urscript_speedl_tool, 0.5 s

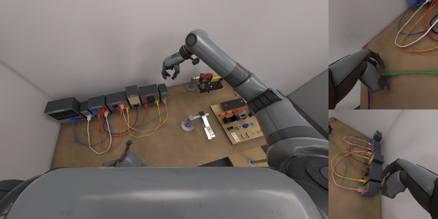R 30 425 483, -5 100 -2, -99 -5 12, 16, tips 20 26 124, 25 68 124, 6 49 119, -12 33 67. L -257 656 47, -8 100 2, 97 7 21, 12, tips 18 -26 108, 26 -65 109, 6 -44 75, -13 -41 67. Base. Head 0 58. Camera 1484, 0 85 53, 100 0 0

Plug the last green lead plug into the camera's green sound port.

speedl(in_tool([0.000, 0.000, 0.000, 0.00, 0.00, 0.00]), a=5) # right
rq_move(214) # right
set_thumb([0.000, 0.000, 0.000]) # right
set_index([0.000, 0.000, 0.000]) # right
set_middle([0.000, 0.000, 0.000]) # right
set_ring([0.000, 0.000, 0.000]) # right
speedl(in_tool([0.009, 0.005, 0.016, 0.00, 0.00, -0.02]), a=5) # left
rq_move(230) # left
set_thumb([0.000, 0.000, 0.000]) # left
set_index([0.001, -0.006, 0.001]) # left
set_middle([0.000, -0.001, 0.000]) # left
set_ring([0.000, 0.002, 0.000]) # left
set_base([0.000, 0.000, 0.000])
set_head([0.00, 0.00])
